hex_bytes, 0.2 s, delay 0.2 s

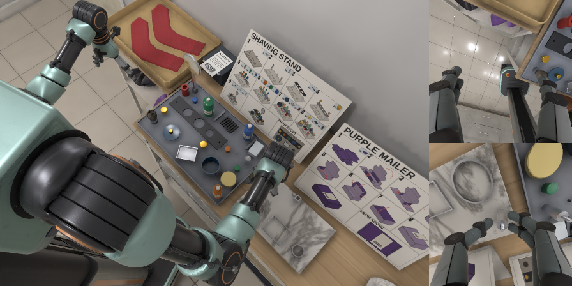R 166 965 290, 0 100 0, -44 0 90, 24, tips 0 -22 145, 12 20 146, -12 20 146. L -356 843 674, 0 100 0, 88 0 -47, 126, tips 0 75 145, 12 -74 147, -12 -74 147. Base. Camera 1032, 0 91 41, 100 0 0

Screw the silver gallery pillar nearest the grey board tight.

7E78018028007FE2ADCD6800800800800800800800800800800800800800800800000800800800800800800800800800800800800
